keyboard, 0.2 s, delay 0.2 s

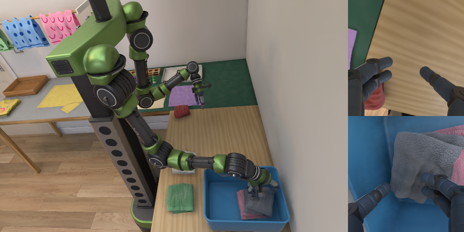R 227 965 519, 22 98 -2, -97 22 10, 46, tips 0 -32 145, 12 31 147, -12 31 147. L 12 952 1143, 2 100 -7, 24 -7 -97, 42, tips 0 30 145, 12 -29 147, -12 -29 147. Base. Camera 1062, -11 66 74, 99 17 0

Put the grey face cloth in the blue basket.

R> a9 r13 s5 j3 z10 thumb 0 -2 0 index 0 2 0 middle 0 1 0
